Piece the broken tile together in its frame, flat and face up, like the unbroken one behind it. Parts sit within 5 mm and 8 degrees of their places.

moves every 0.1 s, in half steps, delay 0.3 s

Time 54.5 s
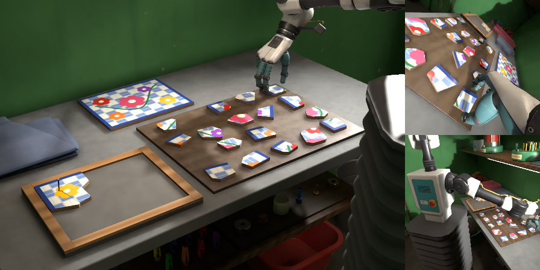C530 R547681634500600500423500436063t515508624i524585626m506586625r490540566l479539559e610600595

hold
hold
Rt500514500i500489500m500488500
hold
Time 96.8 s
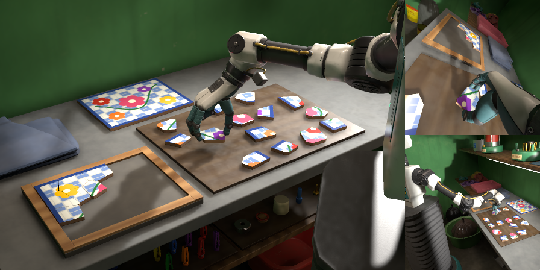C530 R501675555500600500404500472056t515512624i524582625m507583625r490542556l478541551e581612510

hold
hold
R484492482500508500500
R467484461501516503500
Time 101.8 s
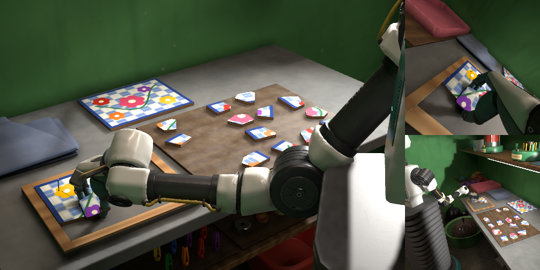C530 R439679489490599511433485573056t516511625i524581625m507582625r490543556l478542551e536634441

R502498496m500504500
R502492496m500502500
R502482496t500496500
R501470498498500499500t500498500i500501500r500499502l500499501
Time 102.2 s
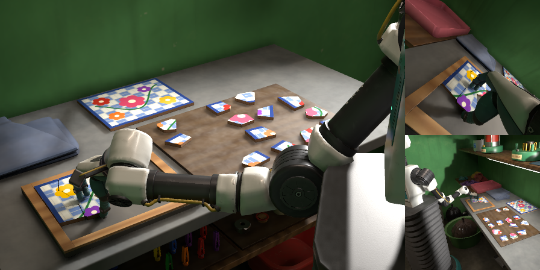C530 R438679489490599512433485573062t515509624i524585625m507586625r490543556l478542551e536634441

R500462500491500491500t500499500r500498504l501498503
R499460502484500486500t500501500l501498506
R500470500487500490500r500499506l500499503
R501488498495500496500l500500502
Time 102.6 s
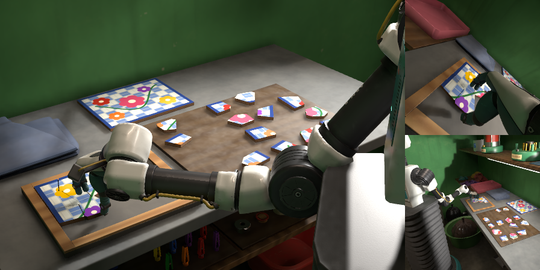C530 R439674489493600507433490573066t515506624i524587625m507587625r490541558l478541553e535633441

Rr500500504l500500502
Rm499500500
Rr500500502
R514494508500504500500t500499500m500501500l500500502
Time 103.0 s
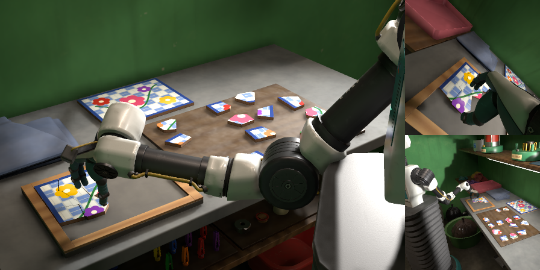C530 R438672489497600503432495573065t515507624i524587625m507587625r490541564l478540557e532631443

R535490524500512500500m500501500
R562490547500520500500r500499501
R586490567500528500500l501499501
R601492578498532499500
R603492579498532499500
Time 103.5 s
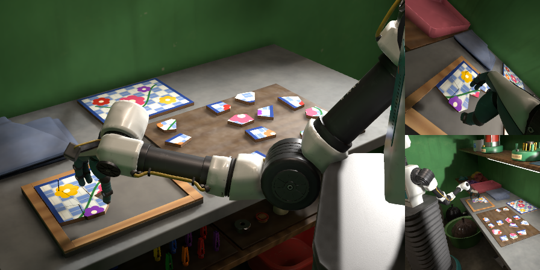C530 R443671492497600503437495577066t515506624i524587625m506587625r490541565l478540559e536634445

R605494579501534498500
R605496579501534498500
R605496579499534497500
R600496580498534499500
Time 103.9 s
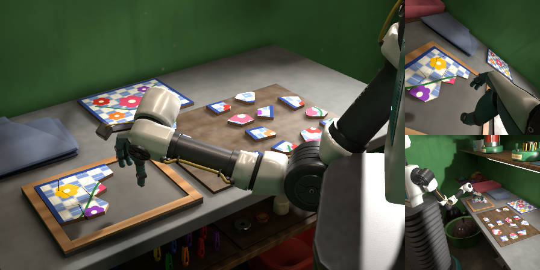C530 R466670511498600503458496591066t515506624i524587625m506587625r490540566l479539560e549639455

R602496580500534500500
R605496579501534498500
R605496579501534498500
R603498579500534500500
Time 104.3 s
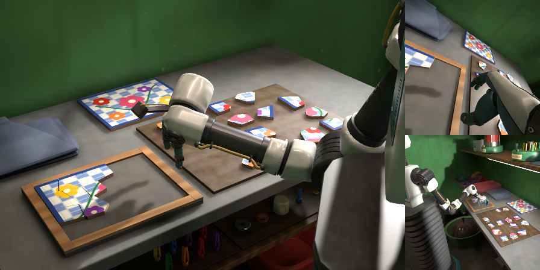C530 R485670527499600502479497598066t515506624i524587625m506587625r490540566l479539560e564640470

R602498580498534499500
R602498580498534499500
R600498580500534500500
R603500579500534500500
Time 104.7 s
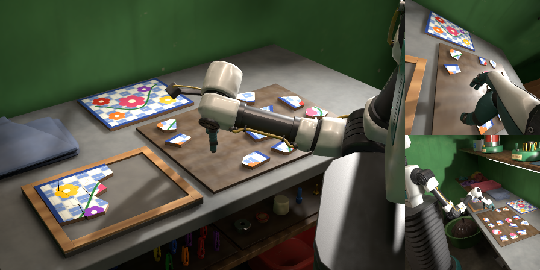C530 R507670544499600502504498600066t515506624i524587625m506587625r490540566l479539560e581634487

R601498578500534500500
R602498580500534500500
R604500581500534500500
R602502580498534499500
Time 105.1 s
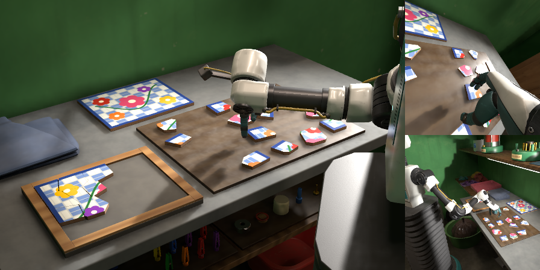C530 R528671561500600501528499596066t515506624i524587625m506587625r490540566l479539560e596619502

R602502580498534499500
R601500578500532500500
R595502573501530498500
R581502560501526498500
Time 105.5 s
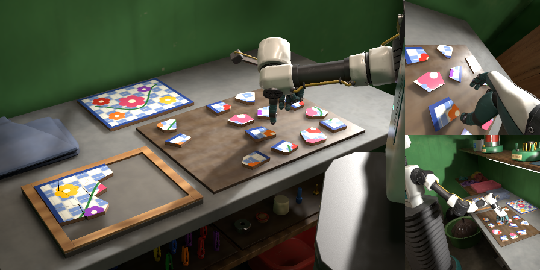C530 R550672579500600500551500586066t515506624i524587625m506587625r490540566l479539560e603604512

R560504542500520500500
R541504527500514500500
R523504512501508498500
hold
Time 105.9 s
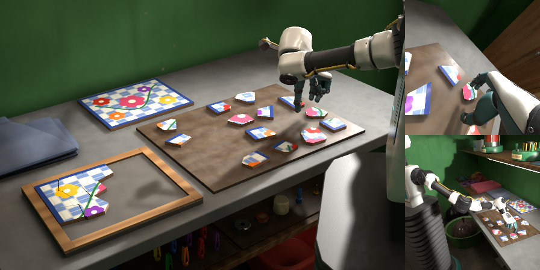C530 R569673595500600500569501573066t515506624i524587625m506587625r490540566l479539560e601602513

hold
hold
hold
hold
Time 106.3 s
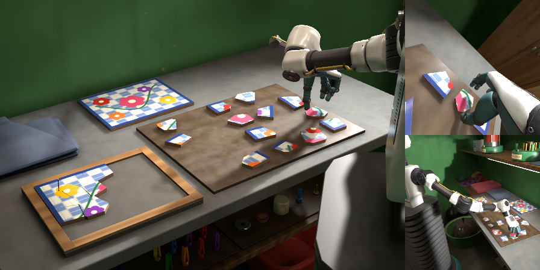C530 R572674597500600500571500570066t515506624i524587625m506587625r490540566l479539560e598604513

R497494497
hold
hold
hold
R502516496
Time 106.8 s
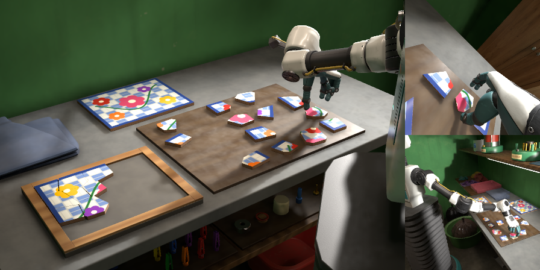C530 R572674597500600500571500570066t515506624i524587625m506587625r490540566l479539560e598604513

R502534496
R500538496
R500524496
R500510496
hold
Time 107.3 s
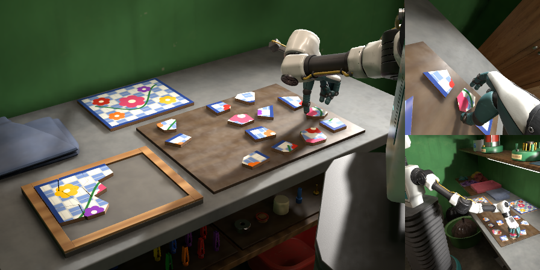C530 R572679597500600500571500570066t515506624i524587625m506587625r490540566l479539560e594610510

hold
hold
Rt500512500i500487500m500488500
hold
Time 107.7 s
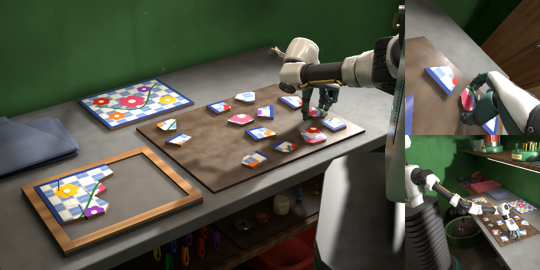C530 R572682597500600500571500570066t515506624i524587625m506587625r490540566l479539560e592611509

Rt500512500i500488500m500488500
Rt500501500i499500500m500502500
Rt501507499i499498499m500501499r500501498l500500498
R500496496t501510499i499497500m500500499r500500497
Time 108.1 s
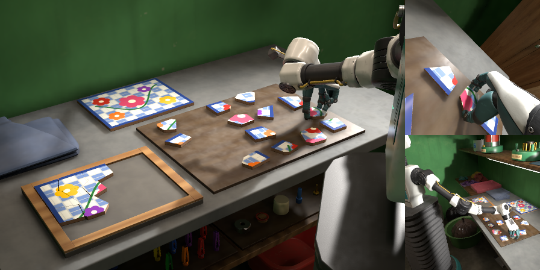C530 R572682597500600500571500570052t515511625i525579625m506578626r490540566l479539560e592611509

R500494496t501508499m500498499l501500497
R500488496t500508500i499493500m500495500r500500497
R500480496i499492499m500495499r500500497l501501497
R500472496r500500497
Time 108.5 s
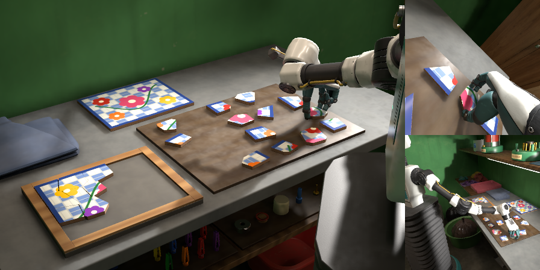C530 R572682597500600500571500570052t515513624i524581626m506579625r490540563l479539557e592611509

R500464496
R502460496t501510499i500495500m500498500r500500497l500500498
R502468496
hold
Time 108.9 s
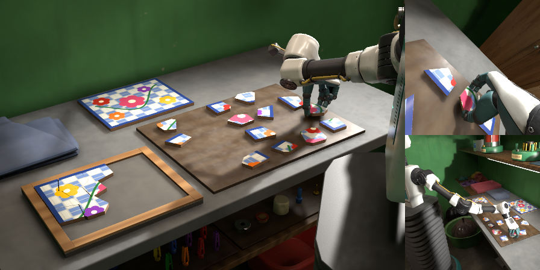C530 R572678597500600500571500570052t515511625i523579625m506578625r491540560l479540555e596607511

Rr499501498l500501498
R499494497
hold
R496494494500498500500r500502499l500501499
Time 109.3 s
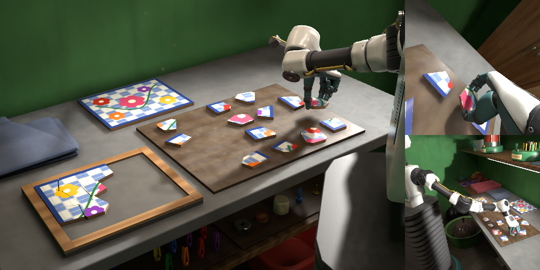C530 R572674597500600500571500570052t515513625i524580626m506578625r490540557l479540552e599604513

R474490480500490500500
R447486461503480499500
R418484439503468497500
R397486426503460497500
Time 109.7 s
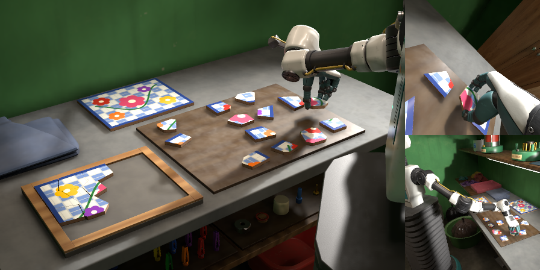C530 R568674595500600500568500574052t515513625i524580626m506578625r490542556l478542551e600603513

R386490421503454499500
R384492422503454499500
R385494420503454499500
R383496419503454499500
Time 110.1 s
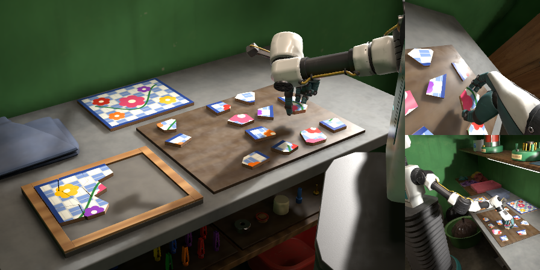C530 R547672580502600503543496590052t515513625i524580626m506578625r490542556l478542551e602606511

R386496423503454499500
R384496422504454500500
R384498422504454500500
R386498421504456502500
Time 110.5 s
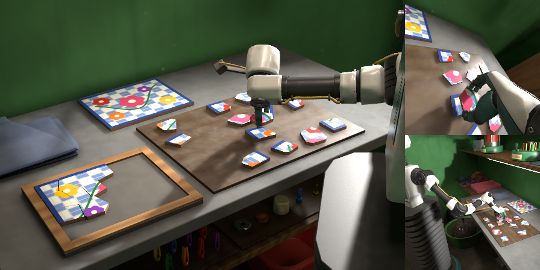C530 R526671566501600506515494599052t515513625i524580626m506578625r490542556l478542551e594622500

R385498420504454502500
R388500422504454502500
R386500423504454502500
R387500424504454502500
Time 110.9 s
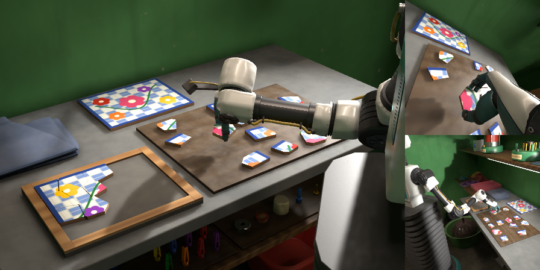C530 R502671550499600509482491598052t515513625i524580626m506578625r490542556l478542551e580634486

R388500422504454502500
R388502422503456503500
R388502422503456503500
R391502425503456503500
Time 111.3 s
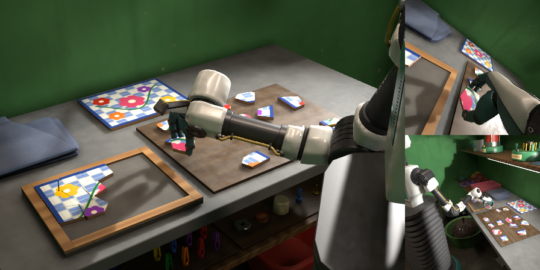C530 R475672531494599510448488584052t515513625i524580626m506578625r490542556l478542551e564639472

R405502434503460503500
R421504445502466505500
R449506462501478503500
R469506475499486502500
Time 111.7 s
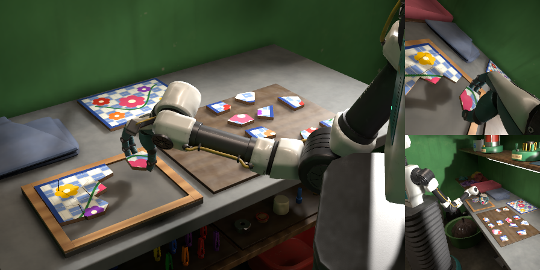C530 R455673518490599510427486567052t515513625i524580626m506578625r490542556l478542551e549638462

R486500487
R496498494
Rt502509499i499493499r500501499
hold
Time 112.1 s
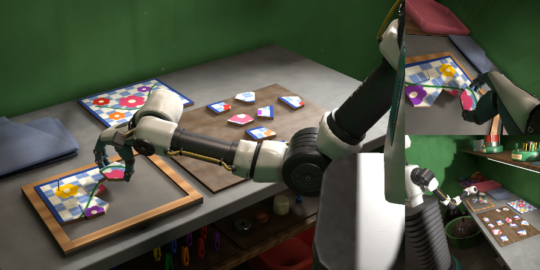C530 R447674512488599509420485558052t515513625i524580626m506578625r490542556l478542551e544636459

hold
hold
R503496499
R504498500
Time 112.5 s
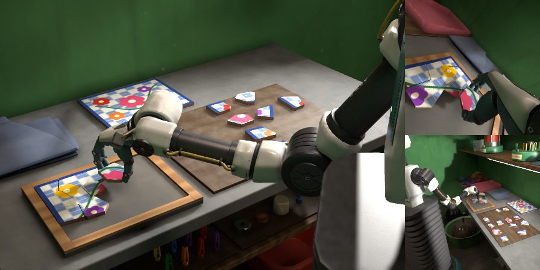C530 R446674512487599509420484558052t516512624i524580625m506578625r490543556l478542551e544636459

hold
R503496499
hold
hold
hold
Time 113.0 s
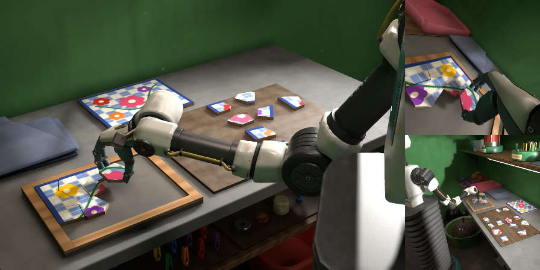C530 R447674512487599509420484558052t516512624i524580625m506578625r490543556l478542551e545636460

R500502496502496501500
R500508496502494501500
R502516496500496500500t500509499i500494499
R501516498500498500500
R501512498
R501504498
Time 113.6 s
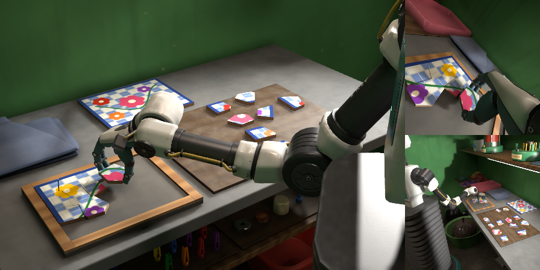C530 R447677512487599509418484556052t516512624i524580625m506578625r490543556l478542551e545636460

R501500498
R499498497
hold
R497496497
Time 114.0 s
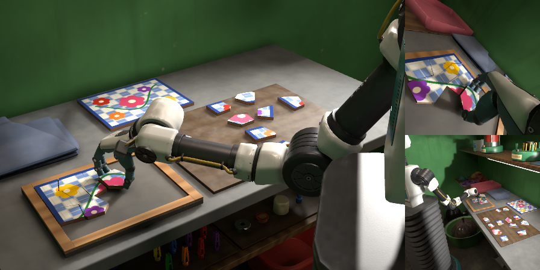C530 R446679512487599509418484555052t515512624i524580625m506578625r490543556l478542551e545636460

hold
R499496497
hold
R501496498
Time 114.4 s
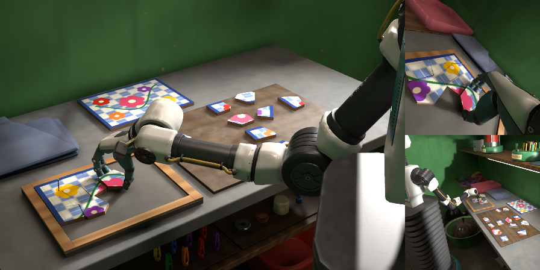C530 R446679512487599509418484555052t515512624i524580625m506578625r490543556l478542551e544636460

hold
Rt500505500i500497500m500499500
R501498498t501500500i500500501m500499500
Rt500498500i500502500m500502500
Rt500496500i500504500m500504500
Rt500495500i500504499m500505500
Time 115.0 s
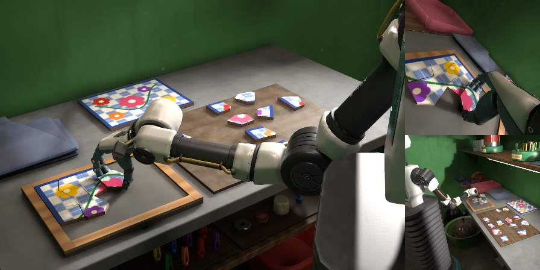C530 R446679512487599509418484555053t515511624i524581626m506579626r490543556l478542551e544636460

hold
hold
Rt500496500
Rt500496500
